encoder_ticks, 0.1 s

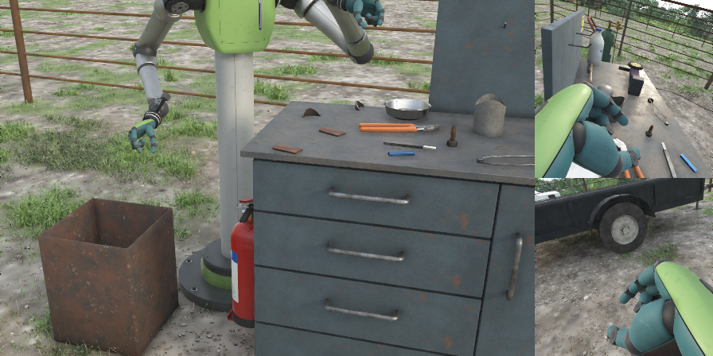R joints -50 13 8 113 107 31 -21, 270 -416 756, 78 3 -63, 20 -96 21, 19, tips 15 23 125, 15 70 126, 7 43 74, -10 40 66, -22 39 59. L joints 42 34 -26 128 0 -99 103, 589 249 1181, 78 -25 -58, -43 -88 -20, 18, tips 15 -23 124, 15 -70 125, 7 -43 74, -10 -40 66, -21 -39 59. Camera 2200 -747 1409, -86 35 -37, 37 93 0
1475,2201,2141,3333,3261,2405,1804,19,15,23,125,15,70,126,7,43,74,-10,40,66,-22,39,59,2522,2438,1755,3500,2044,919,3216,18,15,-23,124,15,-70,125,7,-43,74,-10,-40,66,-21,-39,59

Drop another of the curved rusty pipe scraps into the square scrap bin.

1469,2246,2108,3412,3353,2417,1696,19,15,23,125,15,70,126,7,44,73,-10,41,65,-21,40,59,2522,2437,1753,3500,2043,919,3216,18,15,-23,124,15,-69,125,7,-43,74,-10,-40,66,-21,-39,59
